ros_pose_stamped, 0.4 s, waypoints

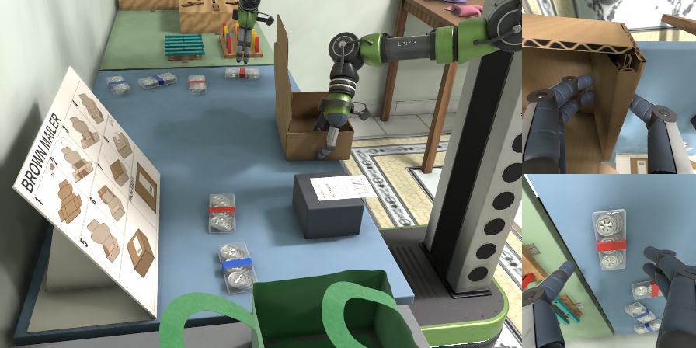R 551 -426 879, 11 -1 -99, 14 99 0, 90, tips 0 -54 145, 12 52 147, -12 53 147. L 424 136 824, 24 -2 -97, 7 100 0, 23, tips 0 14 144, 12 -27 146, -12 -25 146. Base. Camera 722 1138 1416, -13 -83 -54, -99 14 2
right_pose: {position: {x: 0.5507, y: -0.4257, z: 0.8787}, orientation: {x: 0.072, y: 0.996, z: -0.003, w: 0.054}}
right_gripper: {position: 0.0898}
right_thumb: {thumb_x: 0.0000, thumb_y: -0.0543, thumb_z: 0.1454}
right_index: {index_x: 0.0115, index_y: 0.0522, index_z: 0.1471}
right_middle: {middle_x: -0.0115, middle_y: 0.0531, middle_z: 0.1468}
left_pose: {position: {x: 0.4243, y: 0.1356, z: 0.8242}, orientation: {x: 0.037, y: 0.992, z: -0.005, w: 0.122}}
left_gripper: {position: 0.0234}
left_thumb: {thumb_x: 0.0000, thumb_y: 0.0144, thumb_z: 0.1437}
left_index: {index_x: 0.0115, index_y: -0.0273, index_z: 0.1457}
left_middle: {middle_x: -0.0115, middle_y: -0.0249, middle_z: 0.1464}
base: {forward: 0.0000, left: 0.0000, turn_left: 0.000}

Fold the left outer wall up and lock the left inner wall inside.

right_pose: {position: {x: 0.5510, y: -0.4257, z: 0.8786}, orientation: {x: 0.072, y: 0.996, z: -0.003, w: 0.054}}
right_gripper: {position: 0.0904}
right_thumb: {thumb_x: 0.0000, thumb_y: -0.0545, thumb_z: 0.1455}
right_index: {index_x: 0.0115, index_y: 0.0525, index_z: 0.1470}
right_middle: {middle_x: -0.0115, middle_y: 0.0534, middle_z: 0.1468}
left_pose: {position: {x: 0.4243, y: 0.1356, z: 0.8242}, orientation: {x: 0.036, y: 0.992, z: -0.004, w: 0.121}}
left_gripper: {position: 0.0000}
left_thumb: {thumb_x: 0.0000, thumb_y: -0.0021, thumb_z: 0.1367}
left_index: {index_x: 0.0115, index_y: -0.0141, index_z: 0.1427}
left_middle: {middle_x: -0.0115, middle_y: -0.0077, middle_z: 0.1413}
